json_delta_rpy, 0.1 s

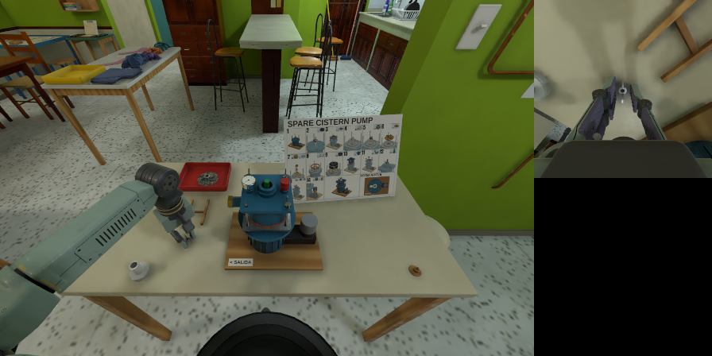R 584 250 21, 0 0 -100, 73 -69 0, 23. Base. Head 0 43. Camera 239 0 595, 73 0 -68, 0 -100 0

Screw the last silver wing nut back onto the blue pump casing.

{"arm": {"grip": 0.05}}
